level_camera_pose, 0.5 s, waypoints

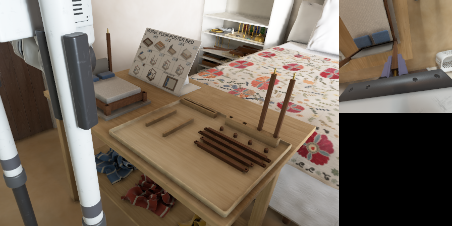R -435 327 1141, 0 100 0, -70 0 -72, 13. Base. Camera 571, 2 49 87, 100 -5 0
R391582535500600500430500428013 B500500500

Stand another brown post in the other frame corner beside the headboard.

R391582535500600500430500428034
